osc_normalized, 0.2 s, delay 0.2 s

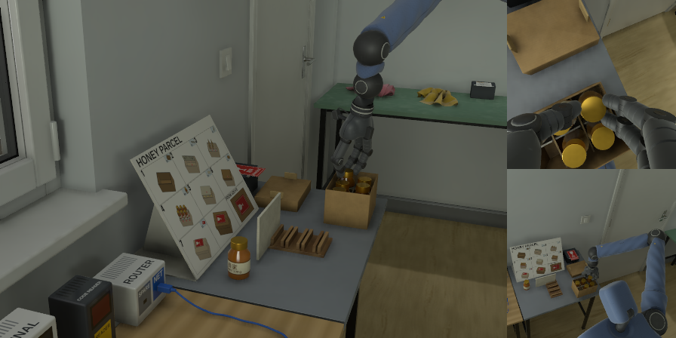R 734 -242 116, 19 -16 -97, -40 -92 7, 28, tips 0 -25 177, 15 25 178, -15 25 178. Base. Camera 349 1289 661, 38 -86 -33, -91 -41 2

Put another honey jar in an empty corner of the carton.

[-0.001, 0.004, -0.005, 0.000, 0.000, 0.000, 0.51, 0.000, -0.023, 0.001, 0.000, 0.007, 0.000, 0.000, 0.008, 0.001, 0.000, 0.000, 0.000]
